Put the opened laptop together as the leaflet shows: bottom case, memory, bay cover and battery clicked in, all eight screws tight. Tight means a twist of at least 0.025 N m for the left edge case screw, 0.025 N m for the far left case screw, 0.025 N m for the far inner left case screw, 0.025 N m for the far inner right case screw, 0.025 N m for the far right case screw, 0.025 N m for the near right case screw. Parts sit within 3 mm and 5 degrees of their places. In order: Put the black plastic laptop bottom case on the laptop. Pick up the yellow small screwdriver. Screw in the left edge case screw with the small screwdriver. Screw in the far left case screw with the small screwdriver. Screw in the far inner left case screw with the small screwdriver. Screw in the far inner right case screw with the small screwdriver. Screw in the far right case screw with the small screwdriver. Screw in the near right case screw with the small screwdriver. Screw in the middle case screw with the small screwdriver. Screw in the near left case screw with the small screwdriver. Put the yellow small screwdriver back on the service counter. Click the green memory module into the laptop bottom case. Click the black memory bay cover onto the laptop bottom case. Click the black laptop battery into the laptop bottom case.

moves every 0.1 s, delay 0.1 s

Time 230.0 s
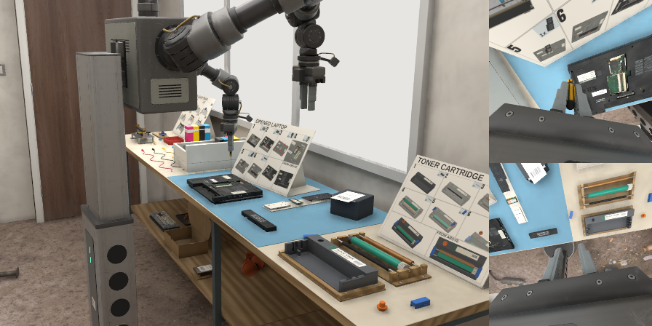C514 R546560650500600500548500412030e541470592 L482632827500600500498500400014e434528812

L501500500500439500500
L500500500500439500500
L500500500500439500500
L501500499500439500500
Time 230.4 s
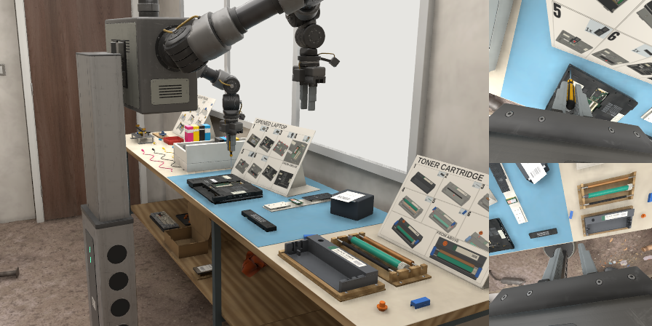C514 R546560650500600500548500412030e541470592 L483632827500600500574500433014e432532812

L501500500500440500500
L500500500500440500500
L500500500500439500500
L501500500500440500500e498506498
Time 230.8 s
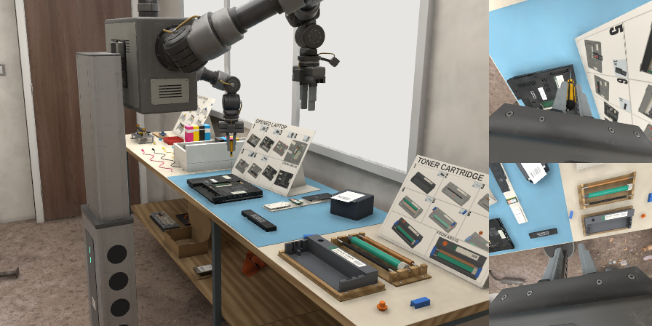C514 R546560650500600500548500412030e541470592 L483632827500600500599500512014e431536811

L501500500500440500500
L500499500500440500500
L500500500500440500500
L500500501500440500500
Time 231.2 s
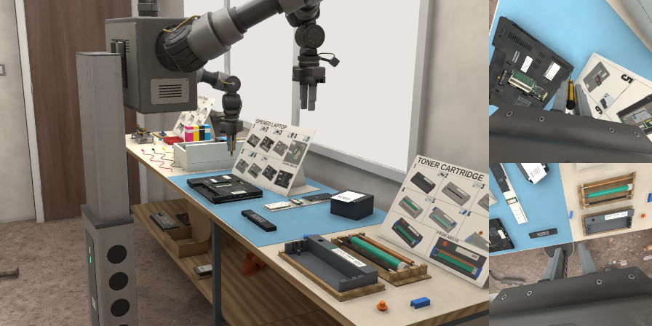C514 R546560650500600500548500412030e541470592 L483632827500600500557500582014e430539810

L500501500500439500500
L499501501500439500500e498506498
L500500500500440500500e499498500
L500500500500443500500
